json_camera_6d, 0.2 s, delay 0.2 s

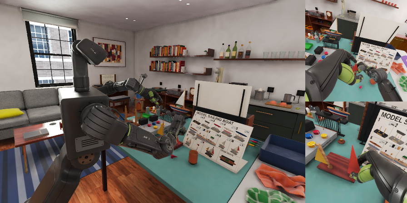R 169 250 1121, -32 80 51, 73 -14 67, 17, tips 15 31 124, 24 63 125, 6 63 126, -10 40 66, -22 39 60. L 46 5 1002, 65 75 -16, -45 20 -87, 30, tips 15 -16 124, 15 -77 125, 7 -44 74, -10 -40 66, -21 -39 60. Base. Camera 1404, 3 -97 -24
{"right": {"position": [0.169, 0.250, 1.121], "rotation": [-0.611, -0.584, 0.534, 0.726, -0.143, 0.673], "gripper": 0.017, "thumb": [0.015, 0.031, 0.124], "index": [0.024, 0.063, 0.125], "middle": [0.006, 0.063, 0.126], "ring": [-0.010, 0.040, 0.066], "little": [-0.022, 0.039, 0.060]}, "left": {"position": [0.046, 0.005, 1.002], "rotation": [0.616, -0.635, -0.467, -0.452, 0.200, -0.869], "gripper": 0.030, "thumb": [0.015, -0.016, 0.124], "index": [0.015, -0.077, 0.125], "middle": [0.007, -0.044, 0.074], "ring": [-0.010, -0.040, 0.066], "little": [-0.021, -0.039, 0.060]}, "base": [0.000, 0.000, 0.000]}

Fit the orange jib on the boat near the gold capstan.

{"right": {"position": [0.168, 0.252, 1.122], "rotation": [-0.611, -0.588, 0.531, 0.726, -0.146, 0.672], "gripper": 0.001, "thumb": [0.016, 0.042, 0.123], "index": [0.022, 0.057, 0.124], "middle": [0.004, 0.055, 0.123], "ring": [-0.010, 0.040, 0.066], "little": [-0.021, 0.039, 0.060]}, "left": {"position": [0.046, 0.005, 1.002], "rotation": [0.615, -0.635, -0.468, -0.453, 0.202, -0.869], "gripper": 0.030, "thumb": [0.015, -0.016, 0.124], "index": [0.015, -0.077, 0.125], "middle": [0.007, -0.044, 0.074], "ring": [-0.010, -0.040, 0.066], "little": [-0.021, -0.039, 0.059]}, "base": [0.000, 0.000, 0.000]}
